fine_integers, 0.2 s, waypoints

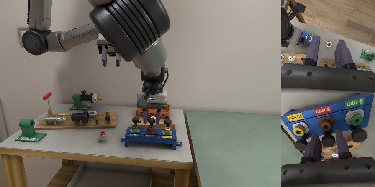R 368 26 84, 0 0 -100, -96 29 0, 32. L 236 83 282, -7 -74 -67, -100 9 0, 34. Base. Camera 246 -599 385, 12 94 -31, 99 -13 0
36795,2645,8384,18681,-25236,-32,3171,23551,8303,28223,16363,-17869,7305,3359,0,0,0

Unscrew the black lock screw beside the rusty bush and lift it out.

36818,2718,8347,5623,-30896,68,3171,23543,8272,28200,16462,-17882,7373,3359,-47,9,-1
